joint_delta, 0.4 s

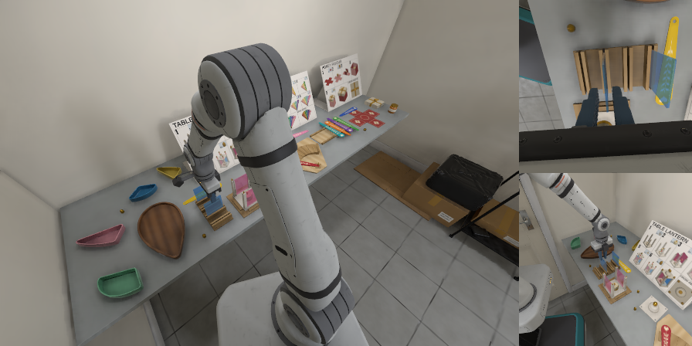R joints -25 26 117 1 37 91, 477 199 125, 0 1 -100, 91 41 0, 18. Torso joints 485. Base. Head -14 47. Camera 0 130 736, 66 -17 -73, -24 -97 0

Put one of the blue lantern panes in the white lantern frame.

R500528506500465499500
